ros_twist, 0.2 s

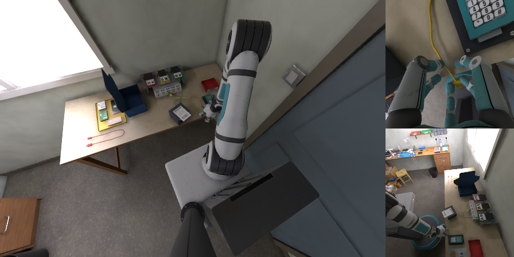R 448 -178 863, 36 11 -93, -92 -10 -37, 47, tips 0 -31 147, 30 -10 146, 17 27 147, -16 27 147, -26 -9 147. Base. Camera -1 157 1692, 42 -21 -89, -44 -90 0

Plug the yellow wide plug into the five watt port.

twist: {linear: {x: 0.004, y: -0.002, z: -0.001}, angular: {x: 0.00, y: -0.16, z: -0.15}}
gripper: {position: 0.044}
thumb: {thumb_x: 0.000, thumb_y: 0.000, thumb_z: 0.000}
index: {index_x: 0.000, index_y: 0.000, index_z: 0.000}
middle: {middle_x: 0.000, middle_y: -0.013, middle_z: -0.003}
ring: {ring_x: -0.006, ring_y: -0.009, ring_z: -0.003}
little: {little_x: 0.000, little_y: 0.000, little_z: 0.000}
cmd_vel: {linear: {x: 0.000, y: 0.000}, angular: {z: 0.00}}
